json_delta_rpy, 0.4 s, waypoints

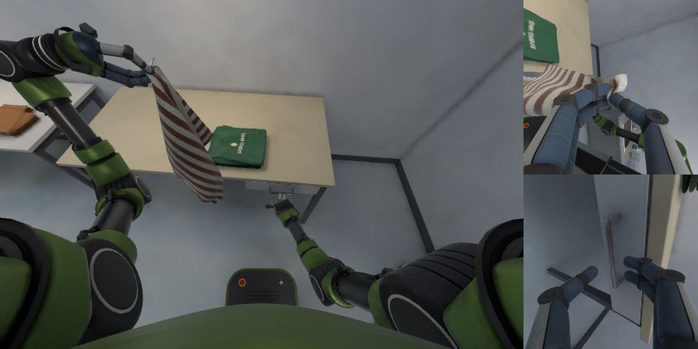R 558 -111 748, 81 -8 -58, 57 -6 82, 36, tips 0 -27 146, 12 26 146, -12 26 146. L 554 279 1471, 29 -83 -47, -20 -53 82, 0, tips 0 5 142, 12 -7 144, -12 -6 144. Base. Head 0 57. Camera 104 2 1714, 54 0 -84, 0 -100 0

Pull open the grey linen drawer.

{"right": {"position": {"x": 31.5, "y": -4.3, "z": -24.3}, "rotation": {"roll": -0.1, "pitch": -0.4, "yaw": 0.0}, "grip": 0.29, "thumb": {"thumb_x": 0.0, "thumb_y": 0.1, "thumb_z": 0.0}, "index": {"index_x": 0.0, "index_y": -1.0, "index_z": 0.0}, "middle": {"middle_x": 0.0, "middle_y": -1.0, "middle_z": 0.0}}, "left": {"position": {"x": -0.1, "y": 0.0, "z": 0.2}, "thumb": {"thumb_x": 0.0, "thumb_y": -20.6, "thumb_z": -12.8}, "index": {"index_x": 0.0, "index_y": 17.2, "index_z": -8.9}, "middle": {"middle_x": 0.0, "middle_y": 17.0, "middle_z": -8.6}}, "base": {"forward": -0.1, "left": 0.1, "turn_left": 0.0}, "head": {"pan": -0.1, "tilt": 0.1}}
